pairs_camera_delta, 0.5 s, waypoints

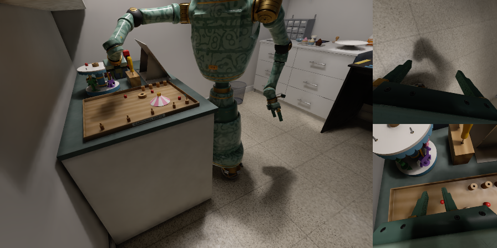R -403 -281 992, -27 39 88, 85 -34 41, 34. L 664 -48 1243, 39 90 21, -12 28 -95, 110. Base. Camera 1233, -6 -83 -55

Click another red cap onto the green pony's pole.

R: position x=+22 y=+67 z=+32 rotation rx=-1.6 ry=+5.6 rz=+2.7 | L: position x=-1 y=+0 z=+0 rotation rx=+0.0 ry=+0.2 rz=+0.2 | base forward=+0 left=+0 turn_left=+0.0
